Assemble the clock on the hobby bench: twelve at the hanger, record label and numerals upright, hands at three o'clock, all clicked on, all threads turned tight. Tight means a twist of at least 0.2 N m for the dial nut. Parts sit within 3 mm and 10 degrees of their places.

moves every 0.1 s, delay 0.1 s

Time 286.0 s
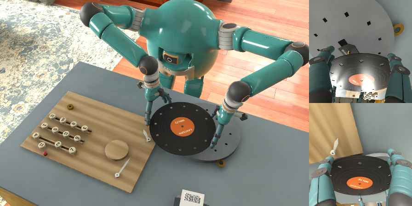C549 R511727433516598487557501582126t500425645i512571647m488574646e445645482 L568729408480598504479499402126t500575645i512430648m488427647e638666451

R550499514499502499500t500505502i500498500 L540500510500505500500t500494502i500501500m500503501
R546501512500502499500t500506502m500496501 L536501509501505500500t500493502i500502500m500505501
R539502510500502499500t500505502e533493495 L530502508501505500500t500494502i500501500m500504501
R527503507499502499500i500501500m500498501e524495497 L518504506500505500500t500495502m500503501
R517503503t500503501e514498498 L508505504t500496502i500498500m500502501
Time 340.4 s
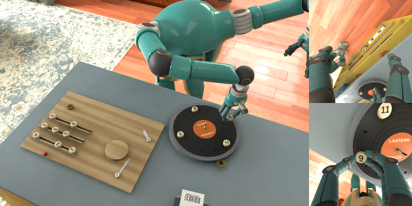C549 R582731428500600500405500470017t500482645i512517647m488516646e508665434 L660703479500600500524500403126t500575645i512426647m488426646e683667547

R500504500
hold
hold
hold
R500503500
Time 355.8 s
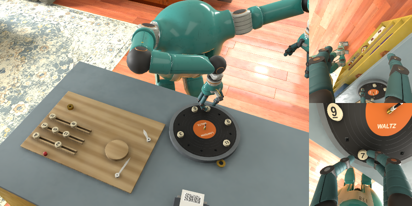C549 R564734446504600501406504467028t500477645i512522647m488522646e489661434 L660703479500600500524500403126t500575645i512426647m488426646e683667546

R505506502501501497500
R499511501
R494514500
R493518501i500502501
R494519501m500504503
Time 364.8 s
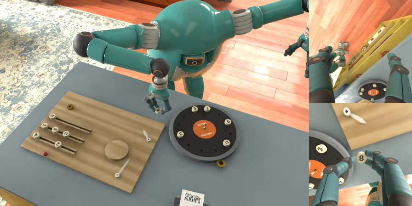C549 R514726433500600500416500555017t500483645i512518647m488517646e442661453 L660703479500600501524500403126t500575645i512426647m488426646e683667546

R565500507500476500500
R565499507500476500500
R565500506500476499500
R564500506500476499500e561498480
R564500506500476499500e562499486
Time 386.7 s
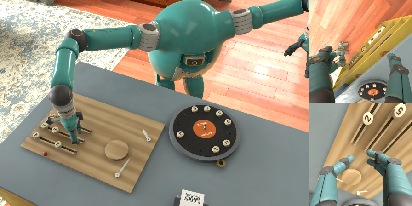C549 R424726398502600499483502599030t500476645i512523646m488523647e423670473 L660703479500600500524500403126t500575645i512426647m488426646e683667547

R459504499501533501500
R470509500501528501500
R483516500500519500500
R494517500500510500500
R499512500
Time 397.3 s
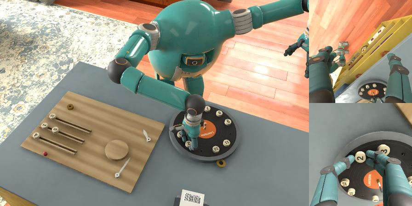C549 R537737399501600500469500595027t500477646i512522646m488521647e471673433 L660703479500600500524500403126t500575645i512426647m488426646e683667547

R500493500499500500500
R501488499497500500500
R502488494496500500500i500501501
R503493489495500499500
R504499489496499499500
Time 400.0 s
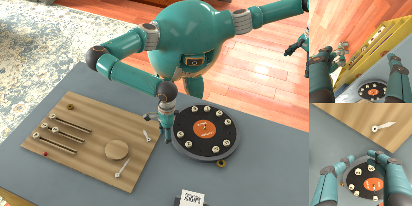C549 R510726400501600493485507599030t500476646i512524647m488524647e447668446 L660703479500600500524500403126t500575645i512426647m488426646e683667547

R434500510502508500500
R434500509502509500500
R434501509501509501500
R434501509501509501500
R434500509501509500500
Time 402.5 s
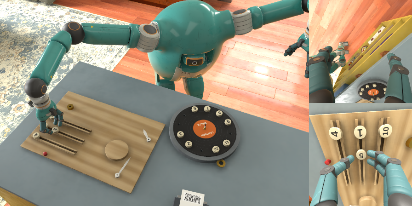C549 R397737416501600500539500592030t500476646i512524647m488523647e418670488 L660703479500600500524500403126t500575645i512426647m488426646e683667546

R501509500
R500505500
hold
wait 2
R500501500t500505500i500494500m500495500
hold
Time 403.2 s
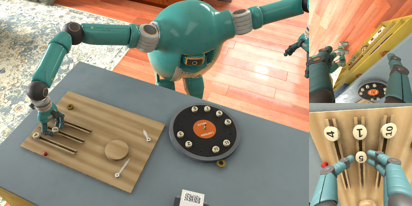C549 R397740416501600500539500592030t500476646i512524647m488523647e418670487 L660703479500600500524500403126t500575645i512426647m488426646e683667546

R500501500t500505500i500494500m500495500
Rt500505500i500494500m500495500
Rt500503499i500497499m500498499
R500500500t500506497i500494497m500496498
R500495500t500510495i500491496m500494497
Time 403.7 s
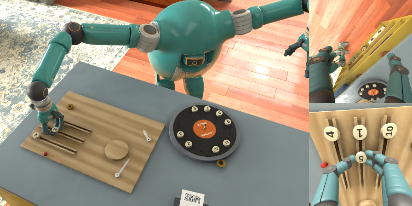C549 R397740416501600500539500592020t500481646i512518648m488517647e418670487 L660703480500600500524500403126t500575645i512426647m488426646e683667546

R500487500t500508497i500493498m500496499
R501475500
R504467501500502500500i500493498
R514473502500505500500e497502507
R526485504500507500500e496503510
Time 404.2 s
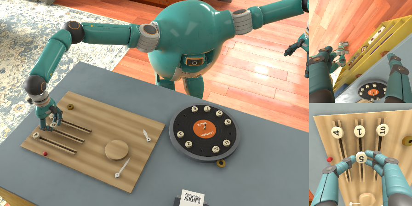C549 R398731416501600499540500592018t500482645i512518647m488517646e418669488 L660703479500600500524500403126t500575645i512426647m488426646e683667546

R542495506500509500500
R553499508501510500500
R560499509500510499500
R562500510500510499500t500508497i500491497m500495498
R563500510500510499500t500509497i500490497m500494498
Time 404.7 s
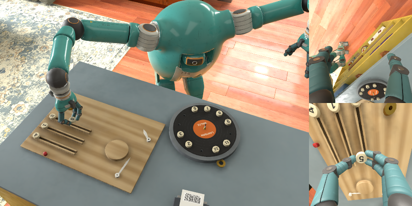C549 R421727420500600500554500584018t500482645i512518647m488517646e416669495 L660703479500600501524500403126t500575645i512426647m488426646e683667546

R563500509501510499500e501501492
R563500509501510499500t500510497m500494498e502502487
R562500509500510499500e504500483
R562500509500510499500
R562499509500510499500
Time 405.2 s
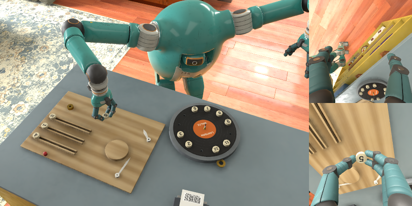C549 R458727426500600499570501572018t500482645i512518647m488517646e418669487 L660703479500600501524500403126t500575645i512426647m488426646e683667546

R562500510501510499500t500508497i500491497m500495499
R562500510501510499500t500507498i500492497m500496499
R562500509500510500500t500506498m500497499
R562500509500510500500e527496455
R562500509500511499500i500493498e533495455
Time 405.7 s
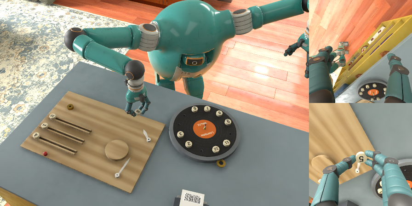C549 R488726430499600500580501560018t500482645i512518647m488517646e425668471 L660703479500600500524500403126t500575645i512426647m488426646e683667546

R562499509500511499500e538494456
R562500510500510499500e545494457
R561500509500510499500
R554502508500510499500
R546504507500510499500
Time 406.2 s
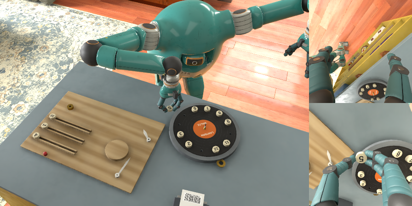C549 R521726435500600499590501543018t500482645i512518647m488517646e448665447 L660703479500600500524500403126t500575645i512426647m488426646e683667546

R530506505500508500500
R515508503500505500500
R505510501
R501511500
R500510500
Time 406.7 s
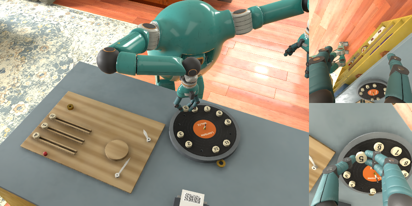C549 R536730438499600499595501532018t500482645i512518647m488517646e461666439 L660703479500600500524500403126t500575645i512426647m488426646e683667546

R500508500500500499500
R500505500
R499503499
hold
R500500500
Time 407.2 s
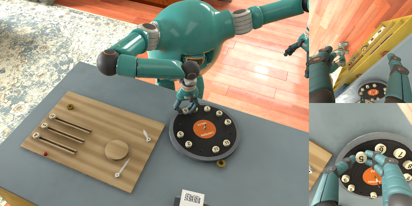C549 R536734438500600499595500532018t500482645i512518647m488517646e461668438 L660703479500600500524500403126t500575645i512426647m488426646e683667546

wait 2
R499502499501501499500
R498504498502502499500
R498505498502501499500
R499505499
R500505500e501499500
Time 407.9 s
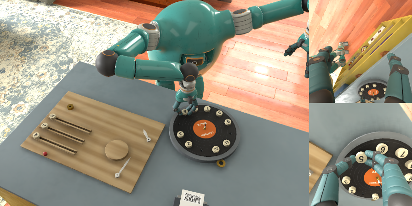C549 R535735437502600501595498531018t500482645i512518647m488517646e460669438 L660703479500600500524500403126t500575645i512426647m488426646e683667546

R500505501
R500504500
R500504500
hold
hold
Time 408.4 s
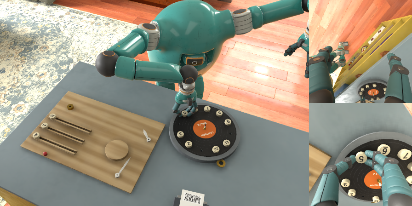C549 R535737437502600501595498531018t500482645i512518647m488517646e460669438 L660703479500600500524500403126t500575645i512426647m488426646e683667547

hold
Rt500503499i500496499m500498500
Rt500499500i500499500m500499500
Rt500498500i500501500m500502500
Rt500497500i500503500m500503500
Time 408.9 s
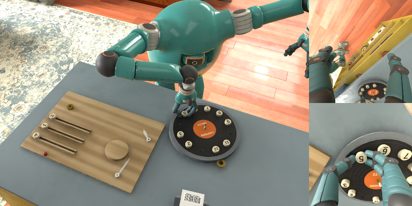C549 R535738437502600501595498531020t500481646i512519647m488517647e460669438 L660703479500600500524500403126t500575645i512426647m488426646e683667547

Rt500496500i500504500m500504500
Ri500504500m500504500
Rt500497500m500502500
hold
R500497500499500501500t500498500
R500491500498500503500
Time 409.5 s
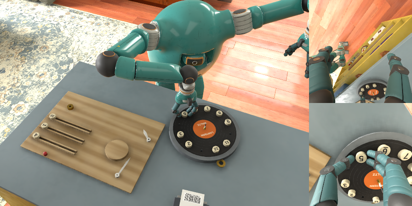C549 R535738437502600501595498531029t500477645i512524647m488522647e460669438 L660703479500600500524500403126t500575645i512426647m488426646e683667547

R498488499498500504500
R492490497498500505500t500501500i500499499m500501500
R489496496498500505500t500501500
R490501497498500505500
R493506499
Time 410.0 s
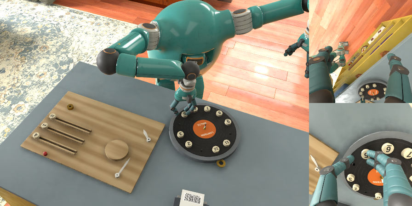C549 R531734436494600498595507531029t500476645i512523647m488522647e461666439 L660703479500600500524500403126t500575645i512426647m488426646e683667547

R496511501
R496514502
R495519502i500501501
R494520502i500503502m500503502
Ri500504503m500504503
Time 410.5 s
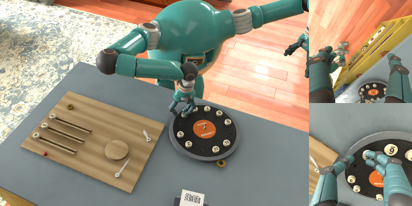C549 R531736436495600496595506531026t500476645i512520644m488520644e460667439 L660703480500600500524500403126t500575645i512426647m488426646e683666547

Ri500505504m500505504
Ri500506505m500506505
hold
R495513501i500507506m500507505
R499504501i500508506m500508505
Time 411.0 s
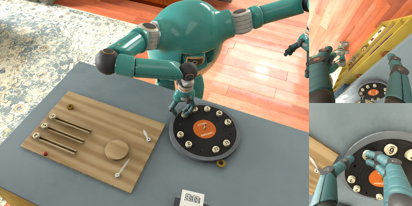C549 R531735436495600496595506531026t500476645i512520644m488520645e459668439 L660704480500600500524500403126t500575645i512426647m488426646e683666547

R501498500501500504500m500508505
R501493501i500508504m500508504
R498485501500498501500m500507502e499490504
R489477500500496501500i500500499m500499499
R474480500500493500500i500496497m500496497
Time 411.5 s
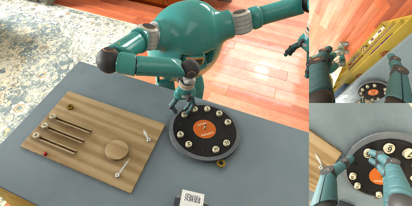C549 R530730436492600497594508533034t500476645i512528650m488528650e461665439 L660703479500600500524500403126t500575645i512426647m488426646e683667546

R457490500500491499500m500495497
R443498499501490499500i500497498
R437500499501490499500
R435501500500489500500
R434501500500489500500
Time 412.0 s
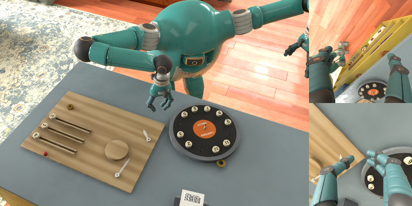C549 R503726436495600497587506548029t500476645i512523647m488523647e437666456 L660703479500600500524500403126t500575645i512426647m488426646e683667546

R434500499501490500500
R434500499501490500500
R433500499501489500500e476506558
R433500499501489499500e483507553
R434500499500489499500e489507546
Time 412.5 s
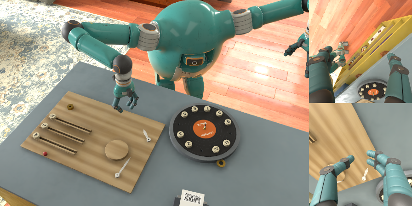C549 R468726436497600497577504564029t500476645i512523647m488523647e418669488 L660703480500600500524500403126t500575645i512426647m488426646e683667547

R434501499500489500500e494505538
R434501499501489500500e496504532
R434501499501489500500e498504524
R434500499501489501500e499503517
R434500499501489501500e499503510
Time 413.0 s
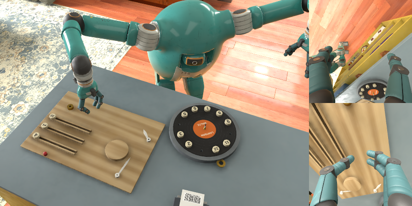C549 R432727435500600498563502578029t500476645i512523647m488523647e414672508 L660703480500600500524500403126t500575645i512426647m488426646e683667547

R434500499500489500500e500500504
R435500499500489500500e500500498
R439502499501489501500e500501491
R448504498501489501500e500500487
R463509498501491500500e500501487
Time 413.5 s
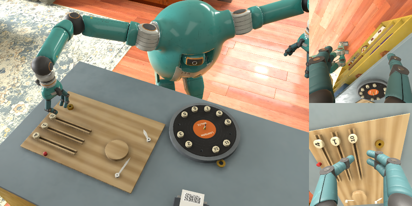C549 R395728435501600500545500590029t500476645i512523647m488523647e414673507 L660703479500600500524500403126t500575645i512426647m488426646e683667547

R480515498500494500500
R492517498500496501500
R498512499
R500507499
R501503500
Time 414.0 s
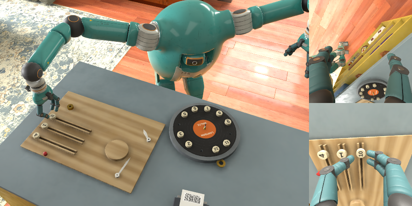C549 R390734434501600500539499592029t500476645i512523647m488523647e414673505 L660703479500600500524500403126t500575645i512426647m488426646e683667547

hold
hold
hold
R500504500
R500509500
R500512500
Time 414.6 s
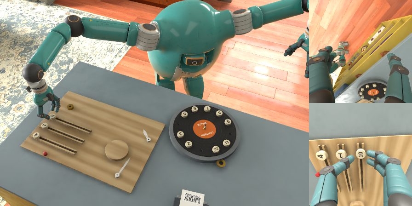C549 R390735434501600500539499592029t500476645i512523647m488523647e414673505 L660703479500600500524500403126t500575645i512426647m488426646e683667546

R500512500499500500500
R500509500
R500505500
hold
hold
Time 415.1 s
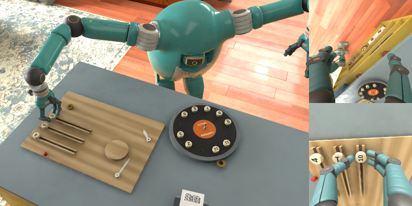C549 R390740434501600500539500592029t500476645i512523647m488523647e414673505 L660703479500600500524500403126t500575645i512426647m488426646e683667546

hold
R500500500t500505500i500495500m500495500
R500501500
Rt500505500i500495500m500495500
Rt500500501i500495500m500495500
Rt500503499i500498499m500498499
R500500500t500507497i500495498m500496498
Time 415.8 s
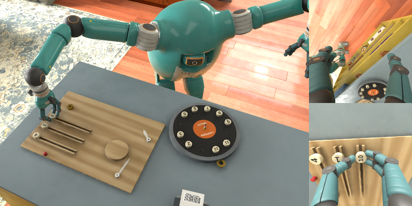C549 R390740434501600499539500592020t500480646i512518647m488517647e414673505 L660703479500600500524500403126t500575645i512426647m488426646e683667546

R500495500t500511495i500493497m500494497
R500487500i500492497
R500473500t500510497i500491497m500494498e500500501
R504463500500499500500e500499501
R515467498500497500500e500498502
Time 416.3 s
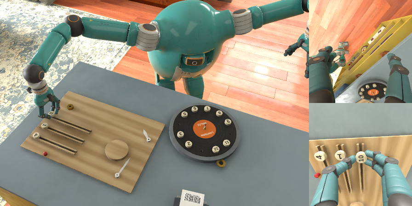C549 R390734434501600499539500592018t500482645i512518647m488516646e414673505 L660703479500600500524500403126t500575645i512426647m488426646e683667546

R528477497501495500500e500499502
R545488495501494500500
R558496493500494500500
R565500492500494499500
R567501492500493499500e500501491
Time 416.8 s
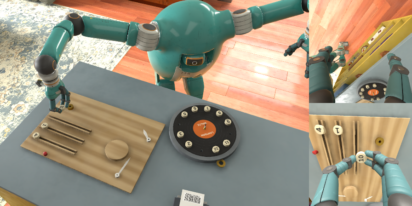C549 R408723432500600500531500595017t500482645i512518647m488516646e414672507 L660703479500600501524500403126t500575645i512426647m488426646e683667546

R567500492500493499500e501501484
R567500492500494499500e502499479
R567500493500494499500
R567499492500493499500
R567500492501493500500
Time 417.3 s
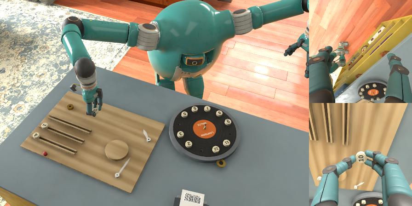C549 R448723428500600499518501598017t500482645i512518647m488516646e416670493 L660703479500600500524500403126t500575645i512426647m488426646e683667546

R567500492500493500500
R567500492500494499500
R567500493500494499500
R567500492500493499500e529494450
R567500492500493499500e535492451
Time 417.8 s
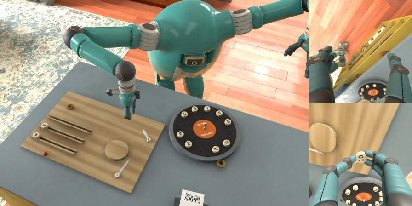C549 R480723424499600500507500600017t500482645i512518647m488516646e424668473 L660703480500600500524500403126t500575645i512426647m488426646e683667546

R566500492500494499500e542491452
R566500493500494500500
R567500492500493500500
R567500492500493499500
R567500492500493499500e556497468
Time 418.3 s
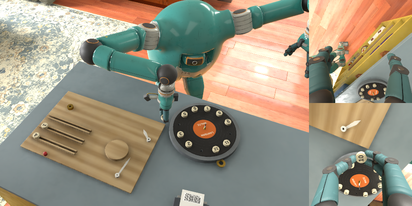C549 R516723420499600500494500600017t500482645i512518647m488516646e447664447 L660703479500600500524500403126t500575645i512426647m488426646e683666546

R567500493499493499500e558496474
R567500493499494500500e562497479
R567500492499494500500
R567500492500493499500
R566500493500493499500
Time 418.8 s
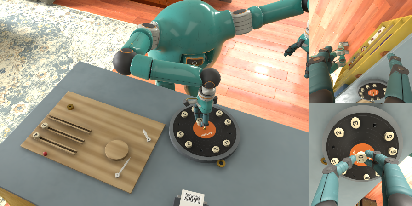C549 R553723416499600500482500598017t500482645i512518647m488516646e480663434 L660703480500600501524501403126t500575645i512426647m488426646e683667546

R559502494499493500500
R550504494499494499500
R532509496499495499500
R516513498
R506515498
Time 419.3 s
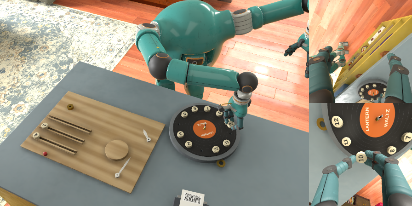C549 R581725413500600500471500596017t500482645i512518647m488516646e509668433 L660703480500600500524500403126t500575645i512426647m488426646e683667546

R501515499500499499500
R499514500
R499512500
R500507500
R500504500
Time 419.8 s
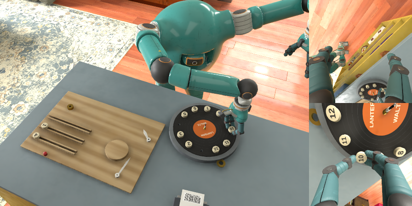C549 R582732413500600500469500595017t500482645i512518647m488516646e510672432 L660703479500600500524500403126t500575645i512426647m488426646e683667546

hold
hold
Rt500510496i500490496m500495499
hold
hold
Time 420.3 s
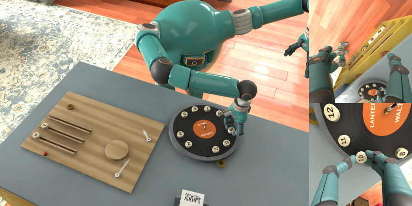C549 R582733413500600500469500595017t500482645i512518646m488516646e510672432 L660703479500600500524500403126t500575645i512426647m488426646e683667546

R501503500500500501500
R501506500501500502500
R501508501
R500507501
R500506500
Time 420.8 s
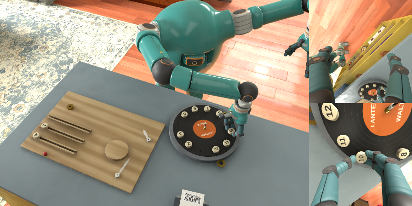C549 R583735413499600501470499595017t500483645i512518646m488517646e512673432 L660703479500600500524500403126t500575645i512426647m488426646e683667546

R500504500
R500503500
hold
hold
hold
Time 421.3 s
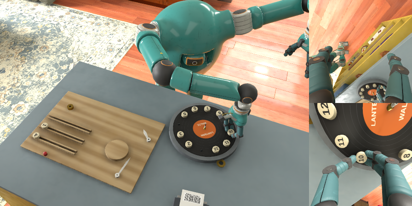C549 R583737413499600501470499595017t500483645i512518646m488517646e512674432 L660703479500600500524500403126t500575645i512426647m488426646e683667546

Rt500505498i500495498m500497499
Rt500501500i500499500m500499500
Rt500499500i500501500m500502500
Rt500497500i500503500m500503500
Rt500497500i500504500m500504500
hold
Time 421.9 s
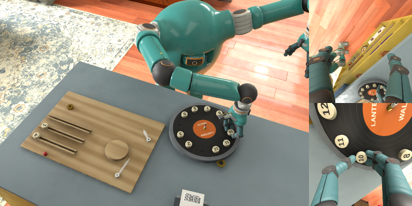C549 R583737413499600501470499595021t500480645i512520647m488518646e512674432 L660703479500600500524500403126t500575645i512426647m488426646e683667546

Rt500498500i500501500m500503500
Rt500498500
R500497500499500500500
R499491500498500499500m500501500
R500488497496500498500t500499500
R502490491495500497500
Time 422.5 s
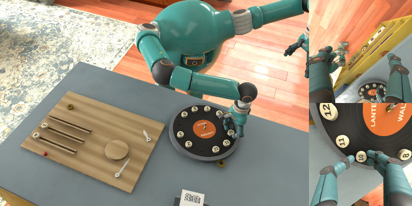C549 R583736413499600499470500595028t500477645i512523647m488522646e511673432 L660703479500600500524500403126t500575645i512426647m488426646e683667546

R503496489495500498500
R503501490496500499500
R502506494
R499511498499500499500
R497514501
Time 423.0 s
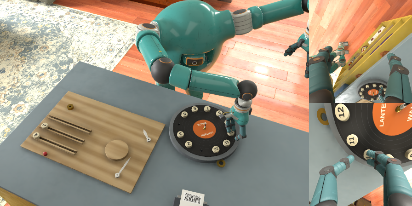C549 R584734408502600492470508595029t500476645i512522646m488523646e510672432 L660703479500600500524500403126t500575645i512426647m488426646e683667546

R496519501i500501501
R496520500i500503502m500503502
Ri500506503m500505503
Ri500507504m500507504
Ri500509505m500508505
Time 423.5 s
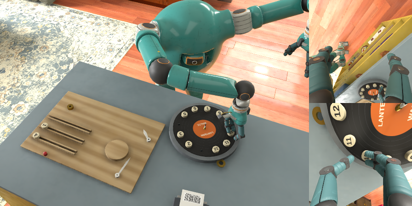C549 R583735410504600492470509595024t500476645i512518643m488518644e509673432 L660703480500600500524500403126t500575645i512426647m488426646e683667547

Ri500510505m500509505
R498513498i500511505m500510505
R499504499i500512505m500511505
R500497500i500512505m500512505e502494501
R499492502i500512504m500511504e500492502
R495485503499501501500m500509502e495490502
